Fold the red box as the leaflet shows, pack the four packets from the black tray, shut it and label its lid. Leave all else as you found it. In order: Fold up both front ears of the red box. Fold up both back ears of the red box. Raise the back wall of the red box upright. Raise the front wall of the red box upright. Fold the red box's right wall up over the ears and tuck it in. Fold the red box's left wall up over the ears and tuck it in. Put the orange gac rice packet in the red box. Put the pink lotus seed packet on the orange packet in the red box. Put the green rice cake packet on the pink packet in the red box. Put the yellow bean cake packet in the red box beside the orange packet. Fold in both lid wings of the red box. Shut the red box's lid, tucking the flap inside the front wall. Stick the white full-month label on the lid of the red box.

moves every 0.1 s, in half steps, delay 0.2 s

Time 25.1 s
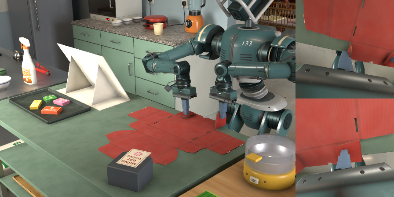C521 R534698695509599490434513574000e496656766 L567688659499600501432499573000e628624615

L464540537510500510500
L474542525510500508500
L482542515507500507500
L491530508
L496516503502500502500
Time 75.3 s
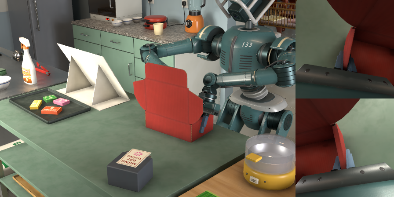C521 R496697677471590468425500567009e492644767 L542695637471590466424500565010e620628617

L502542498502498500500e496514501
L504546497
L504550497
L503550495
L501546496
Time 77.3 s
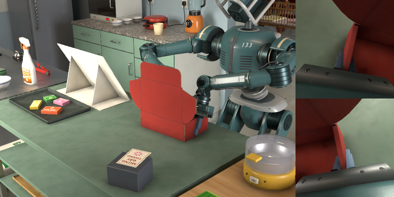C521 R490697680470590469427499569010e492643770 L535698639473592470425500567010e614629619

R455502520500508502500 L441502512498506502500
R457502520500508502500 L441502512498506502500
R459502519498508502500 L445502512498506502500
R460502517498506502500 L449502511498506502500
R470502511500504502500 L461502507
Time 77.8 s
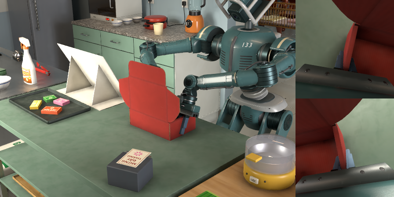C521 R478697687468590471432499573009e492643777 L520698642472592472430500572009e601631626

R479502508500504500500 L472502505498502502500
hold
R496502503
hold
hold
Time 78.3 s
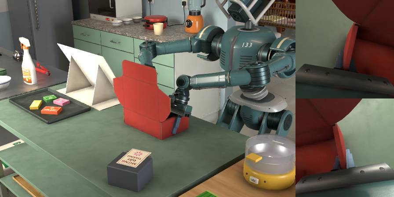C521 R473697689468590472434500575009e492642779 L514698643471592473432500573009e597632629

R498502500 L496502501
L500500500500500500500
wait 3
R498502500500502502523 L498500498498500500523
hold
hold
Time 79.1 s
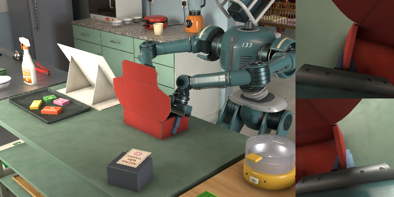C521 R473697689468590472434499575012e492642779 L514698644471592473432500574011e597632629

L500502500
hold
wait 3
R500502498 L500500500
R500494498e500492500 L500492500e500490500
R500480498e500478502 L500478500e500476500
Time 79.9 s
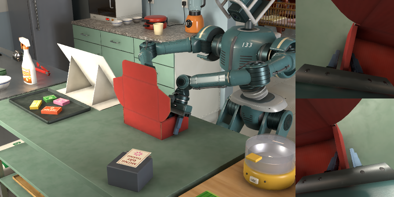C521 R473697689467590472434499575032e492642779 L514698643471592473432501573032e597632629

R500464500e500462502 L498462500e500462500
R502452500e500454502 L500452500e500456500
R500444500e500450502 L500446500e502450500
R500442500e500450502 L500444498e502448500
R500452500e500454502 L500452500e500454500
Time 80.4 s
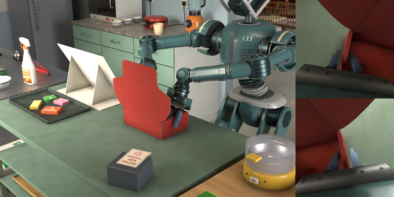C521 R473688689467590472434499575032e492635779 L514688644471592473432501573032e597624629

R500456500e500454500 L500454500e500454500
R500458500e500456500 L500456500e500456500
R500458498e500456500 L500458500e500456500
R500454500e500454500 L500456500e500454500
R500456500e500456502 L500458500e500456500
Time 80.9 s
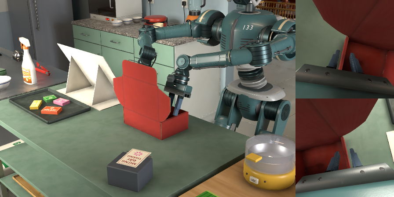C521 R473673689467590472434499575032e492620779 L514674644471592473432501573032e597608629

R500456500e500456502 L500456500e500456500
R500460500e500456500 L500460500e500458500
R500470500e500460500 L500468500e500462500
R500484500e500478500 L500484500e502478498
R500496500
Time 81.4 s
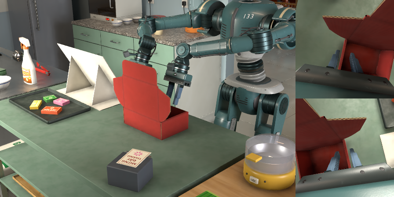C521 R473662689467590472434499575032e492608779 L514663644471592472432501573032e597597629

hold
hold
L500498500
hold
B500499501
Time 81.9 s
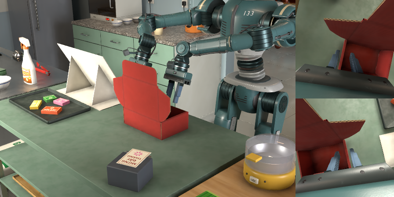C521 R473662689467590472434499575032e492607779 L514662644471592472432501573032e597596629

B499497504
B497495508
B495492511
B494488515
B493485520
B492482524
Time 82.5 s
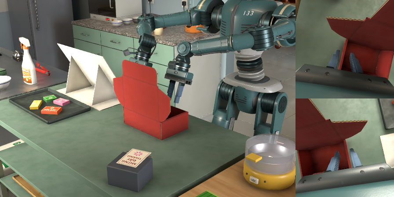C521 R474662688468590471432499574032e490607778 L516662644472592472430501572032e600596632

B491480527
B489477530
B488475534
B487472537
B486470539
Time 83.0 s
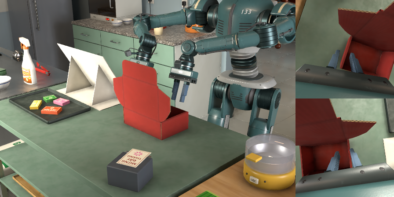C521 R476662685471590468425499566032e482607776 L523662645475592469423501564032e608596643

B485468542
B485466545
B485465547
B484464549
B483463550
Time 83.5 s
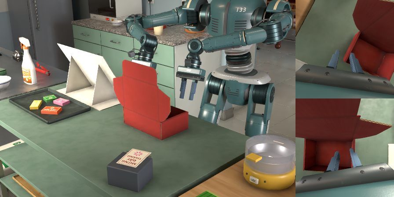C521 R480661681476590464416499554032e471607772 L533662650480592466414501551032e617596661

B482460552
B482460552
B482460553
B483460554
B482459554
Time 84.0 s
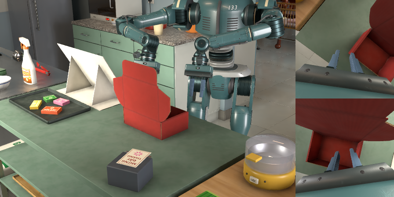C521 R486662678483590460407499536032e460607765 L543662657487592462406501534032e624596685

B482460554
B482460553
B483461552
B483462550
B484463548
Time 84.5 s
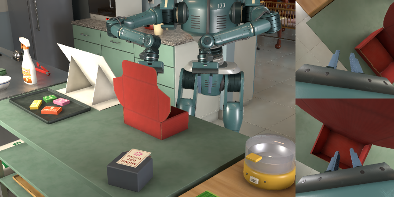C521 R493661675492590458401499517032e450607755 L554662666495592460401501514032e627596710

B484464548
B485467545
B485468544
B486469540
B487472537
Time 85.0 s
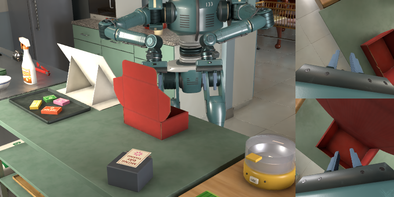C521 R499662673500590457400499499032e442607745 L561662676502592460400501496032e625596732

B488474535
B489477531
B490479528
B491482524
B493485520
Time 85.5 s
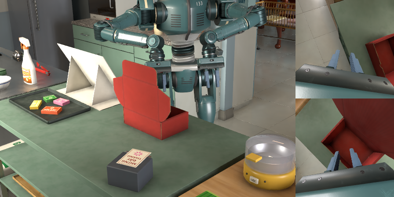C521 R504662673505590457401499485032e438607737 L564662684508592461402501482032e621596747

B494488517
B495490513
B497493509
B498496505
hold
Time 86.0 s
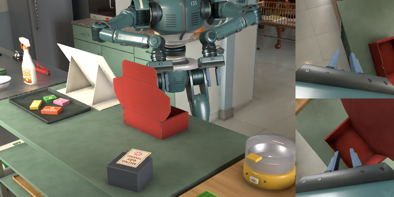C521 R506662674508590458402499479032e437607734 L566662688510592462403501476032e619596754

hold
hold
hold
R481494509502506500500
R457486522506516501518
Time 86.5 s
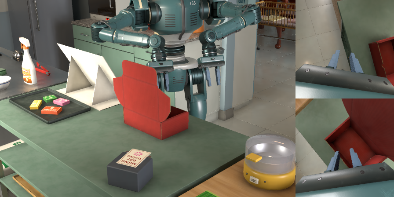C521 R506662674509590458402499478032e437607733 L566662689510592462403501475032e618596755

R428474539512528500500
R402466554516538499540
R382460559518544499534
R377460562520548499500
R375462561520550499500
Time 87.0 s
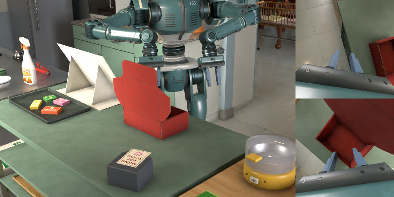C521 R489656684500594465400501501058e423603743 L566662689510592462403501475032e618596755

R372466559520550497500
R369472553519552495500
R366480548519556493500
R365492540517558491500
R367506531517558491500
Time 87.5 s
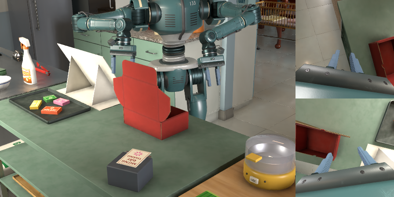C521 R458647699493598482409501542079e409600761 L566662689510592462403501475032e618596755

R366522524514558489500
R369534519510560490500
R373548516507560493500
R376560514505558495500
R382568513502554498500
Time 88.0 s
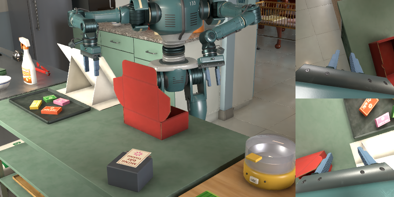C521 R423650708499600498445501584079e401598780 L566662689510592462403501475032e618596755

R385574514500552500500
R391574515500548500500
R399572514498542502500
R413564511499536504500
R426556509501532504500
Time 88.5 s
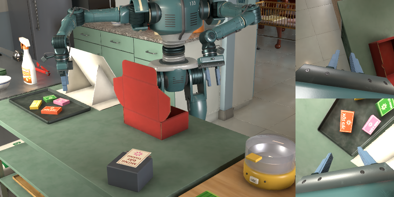C521 R390669713502600501493499600079e400597784 L566662689510592462403501475032e618596755

R446542505500522502500
R466526504498512502500
R482512503498506502500
hold
hold
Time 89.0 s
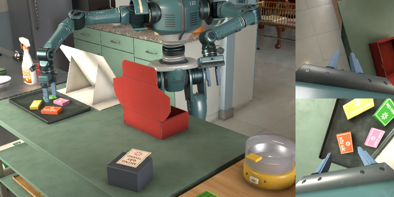C521 R373682715500600500519500598079e402600779 L566662689510592462403501475032e618596755

R502500500500500500500
hold
hold
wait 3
R500512502
R499528504500502500500
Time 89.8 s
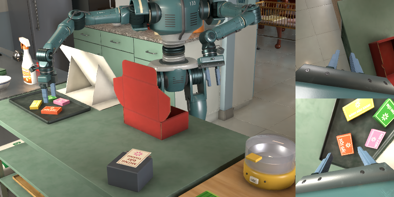C521 R372682716500600500520500598079e402600779 L566662689510592462403501475032e618596755

R499544506
R497556507500504500497
R499552504500502500497
R498540502
R500526502500500500500
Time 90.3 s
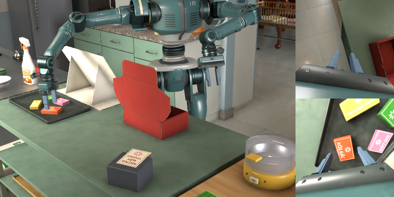C521 R372694717500600500522500598076e403603774 L566662689510592462403501475032e618596755

R500516502
R502508500
hold
hold
R498500500500500500497
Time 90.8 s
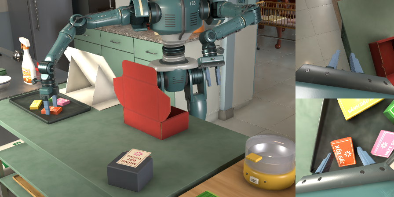C521 R372698717500600500522500598076e404605773 L566662689510592462403501475032e618596755

hold
R500500500500500500497
R500500500500500500497
hold
R500500500500500500497
hold
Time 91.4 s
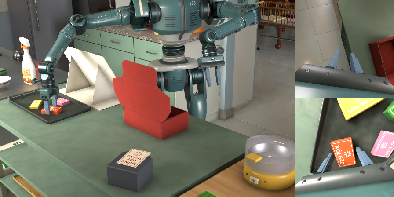C521 R371698717500600500522500598070e404605773 L566662689510592462403501475032e618596755

R500500500500500500497
hold
R500498500500500500497
hold
R500500500500500500497
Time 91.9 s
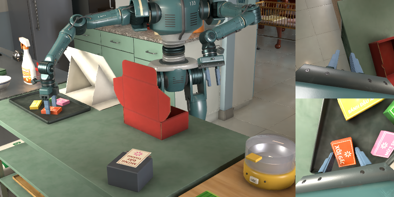C521 R372698717500600500522500598061e404605773 L566662689510592462403501475032e618596755

hold
R500500500500500500497
R500500500
R500500500500500500497
hold
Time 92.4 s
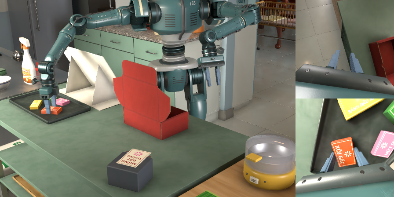C521 R372698717500600500522500598055e404605773 L566662689510592462403501475032e618596755

hold
R500500500500500500497
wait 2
R500488500
R500472500
R504450497
R513434496500498500500
R535426492500494498500
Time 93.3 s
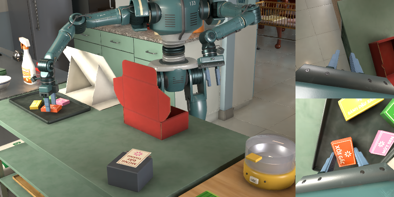C521 R372692717500600500522500598055e403602775 L566662689511592462403501475032e618596755

R560422485500490498500
R586422479500486498500
R603424474500482498500
R611428472501482496500
R615430474501482496500
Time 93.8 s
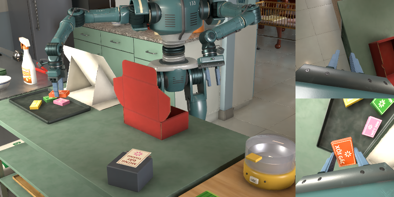C521 R390671712501600499511500599055e400597784 L566662689511592462403501475032e618596755

R618432475499480496500
R618436479500480498500
R619442485502482498500
R623448493502482498500
R630458500500482500500
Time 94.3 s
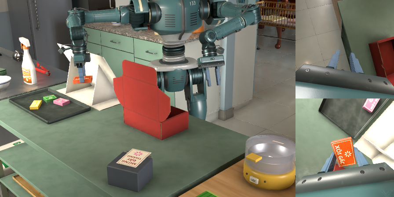C521 R421653706503600500493500600055e402598778 L566662689511592462403501475032e618596755

R631472503500482502500
R630486502500480502500
R629500496498478502500e537506424
R624514480498476502500
R619526461498476502500
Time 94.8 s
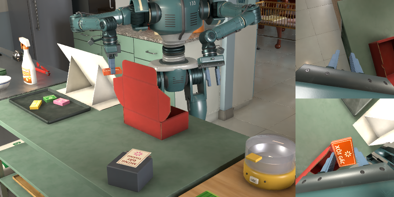C521 R457647704501600500475500597055e409601761 L566662689511592462403501475032e618596755

R610544442500476502500
R599552428500474500500
R588556422500474498500
R581558417500476498500
R573556416500476498500
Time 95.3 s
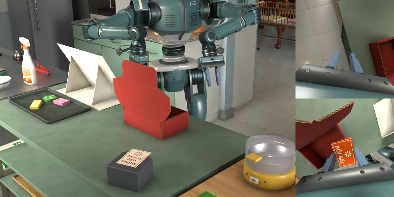C521 R483657690499600500455499589055e425606741 L566662689511592462403501475032e618596755

R567554419498478498500
R557556429498480500500
R546560439500484500500
R531570456500488498500
R516578475498492498500
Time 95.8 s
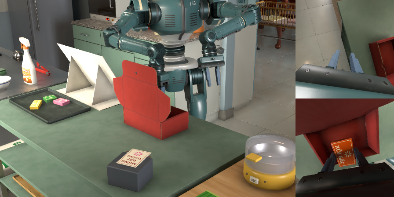C521 R503673667499600501437499577055e457613726 L566662689511592462403501475032e618596755

R502584489
R497580496
R498566498
R498548498
R498530500
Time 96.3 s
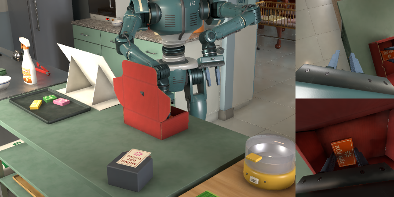C521 R505692664500600500434500575055e465621726 L566662689511592462403501475032e618596755

R500516500
R500506500
hold
hold
R500500500
hold
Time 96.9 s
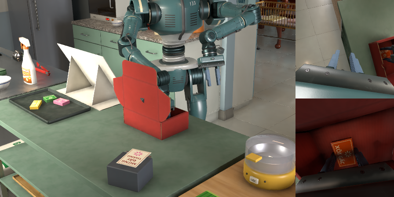C521 R505698664500600500434500575055e468624726 L566662689510592462403501475032e618596755

hold
hold
R500500500500500500512
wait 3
R500496500
R500482500
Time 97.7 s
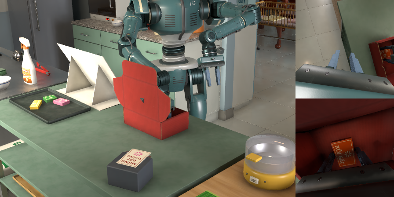C521 R505698664500600500434500575067e468624726 L566662689510592462403501475032e618596755

R498460500
R498432500
R495412505
R488404512500502502500
R474406527498504502500
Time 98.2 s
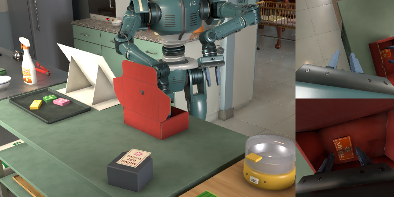C521 R504684664500600500434500575067e462618725 L566662689510592462403501475032e618596755

R455412546497506505500
R436420564495508507503
R424430574495510507500
R416432576495512507500
R412436574497512507500
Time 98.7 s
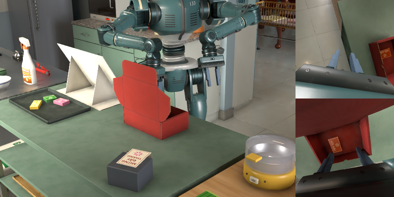C521 R491661678495600495439501579070e439608732 L566662689510592462403501475032e618596755

R405438570499514504500
R395442563501518504500
R389452552502522502500
R381466541502526500500
R376480532503530495500
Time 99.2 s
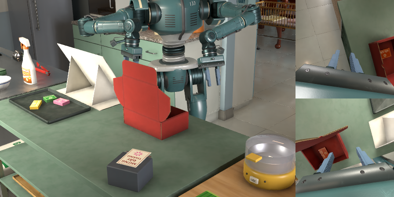C521 R465645697491599494451500587070e416601750 L566662689510592462403501475032e618596755

R373496528505532493500
R373512528503536493500
R378528534503538495500
R383540541503542495500
R393548549501542496500
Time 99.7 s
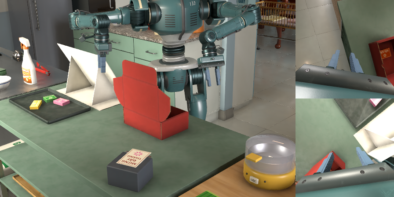C521 R435645705495600498478501597070e405599770 L566662689510592462403501475032e618596755

R396554557499544496500
R400562564499544496500e486488582
R406564567500544498500
R410566569500542498500
R414564568500540500500
